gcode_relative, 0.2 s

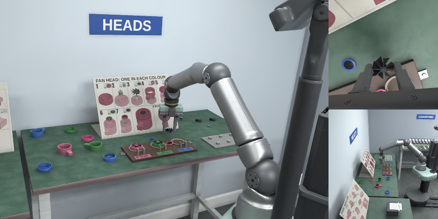R 602 -255 56, 0 0 -100, -70 -72 0, 40. Base. Camera -229 933 644, 56 -76 -32, -79 -61 6

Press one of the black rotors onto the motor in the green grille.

G91 G1 X-9.0 Y42.7 Z9.5 A0.3 B0.2 C-3.2 S34.0
